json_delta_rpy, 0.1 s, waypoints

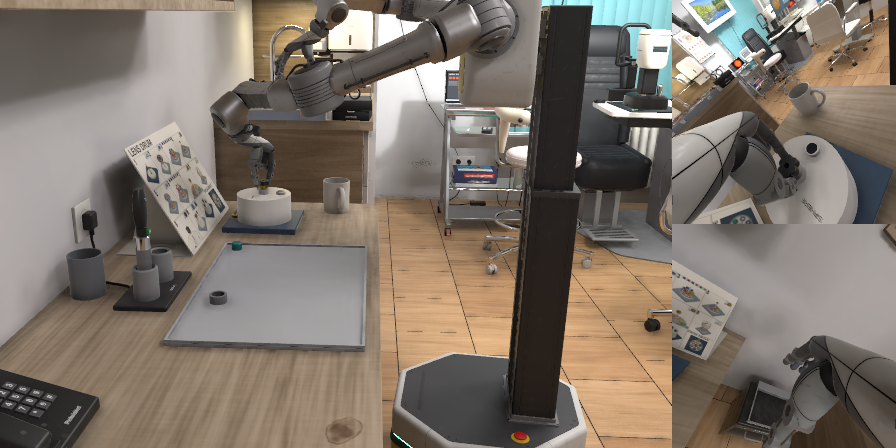R 633 -297 379, 0 0 -100, 100 -8 0, 104, tips 9 -10 133, 25 112 135, 7 113 135, -11 113 131. L 655 33 129, -2 -3 -100, 35 94 -3, 17, tips 15 -28 134, 18 -74 136, 7 -47 70, -11 -44 62. Base. Camera 118 1794 574, 18 -94 -30, -98 -19 1

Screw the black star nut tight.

{"right": {"position": {"x": 0.0, "y": -0.7, "z": -0.3}, "rotation": {"roll": -0.1, "pitch": 0.0, "yaw": 0.2}}, "left": {"position": {"x": 0.2, "y": -0.1, "z": 0.6}, "rotation": {"roll": 0.2, "pitch": -0.2, "yaw": 0.8}, "grip": 0.23, "thumb": {"thumb_x": -1.0, "thumb_y": 5.0, "thumb_z": 0.0}, "index": {"index_x": -1.0, "index_y": -5.5, "index_z": 0.0}, "middle": {"middle_x": 0.0, "middle_y": 0.0, "middle_z": 3.0}, "ring": {"ring_x": 0.0, "ring_y": 0.5, "ring_z": 3.0}}, "base": {"forward": 0.0, "left": -0.1, "turn_left": 0.0}}
